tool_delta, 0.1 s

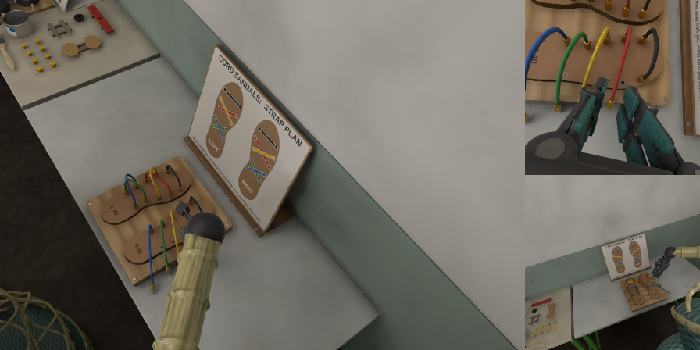R -89 1106 557, -17 90 41, 92 0 39, 25. Base. Camera 1206, 7 82 57, 100 -8 0

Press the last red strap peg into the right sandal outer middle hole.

R500499503500500500500 B500500500
